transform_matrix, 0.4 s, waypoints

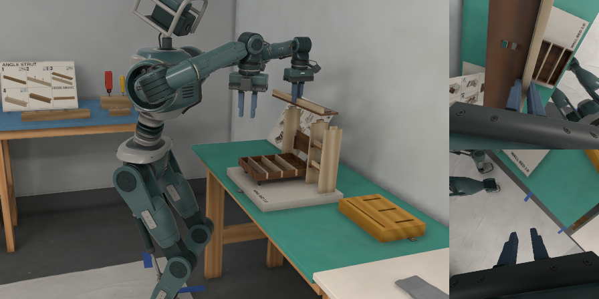R 399 -329 389, 0 0 -100, 100 -2 0, 24. L 515 131 344, -1 0 -100, -78 -62 0, 12. Base. Camera 631 -1709 744, -20 93 -32, 97 22 3
right matrix: 0.019 1.000 -0.002 0.399 1.000 -0.019 0.000 -0.329 0.000 -0.002 -1.000 0.389; gripper: 0.024
left matrix: 0.624 -0.781 -0.007 0.515 -0.781 -0.624 0.004 0.131 -0.008 0.003 -1.000 0.344; gripper: 0.012
base: 0.000 0.000 0.000

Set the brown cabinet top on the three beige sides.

right matrix: 0.021 1.000 -0.003 0.400 1.000 -0.021 0.000 -0.330 0.000 -0.003 -1.000 0.389
left matrix: 0.539 -0.842 0.002 0.550 -0.842 -0.539 0.004 0.089 -0.003 -0.004 -1.000 0.333; gripper: 0.000
